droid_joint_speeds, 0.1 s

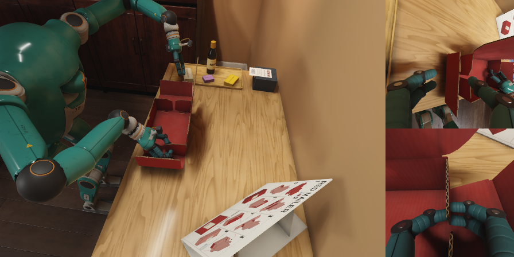R joints 92 69 -82 128 -153 73 5, 550 -170 804, 71 3 -71, 3 -100 -1, 0, tips 0 -8 128, 12 7 131, -12 7 129. L joints 89 90 -61 109 -67 52 -50, 543 218 914, 27 -54 -79, -1 -83 56, 55, tips 0 41 146, 12 -31 147, -12 -32 147. Torso joints 384. Base. Camera 660 -677 1499, -4 68 -73, 100 8 3

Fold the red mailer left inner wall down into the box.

[0.00, 0.00, 0.00, 0.00, 0.00, 0.00, 0.00, 1.00, 0.000, 0.000, 0.000, 0.000, 0.000, 0.000, 0.000, 0.000, 0.000, -0.01, 0.00, 0.00, 0.00, 0.00, -0.01, -0.01, 0.66, 0.000, 0.000, 0.000, 0.000, 0.000, 0.000, 0.000, 0.000, 0.000, 0.000, 0.000, 0.000, 0.00]
